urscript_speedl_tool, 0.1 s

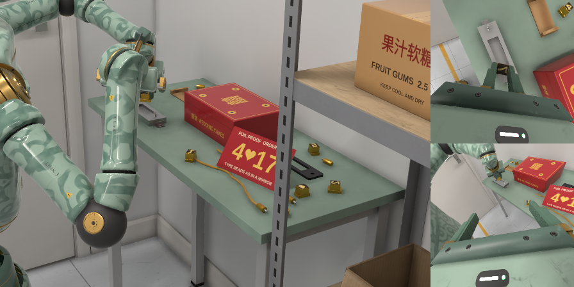R -165 511 1468, -1 45 89, 99 10 -4, 110. L -184 694 1914, 1 85 53, 100 2 -5, 23. Base. Camera 1581, 1 40 91, 100 -2 0

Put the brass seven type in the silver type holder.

speedl(in_tool([0.000, 0.000, 0.000, 0.00, 0.00, 0.00]), a=5) # right
rq_move(0) # right
speedl(in_tool([0.081, -0.026, 0.049, 0.41, -0.03, -0.60]), a=5) # left
rq_move(255) # left
set_base([0.000, 0.000, 0.00])
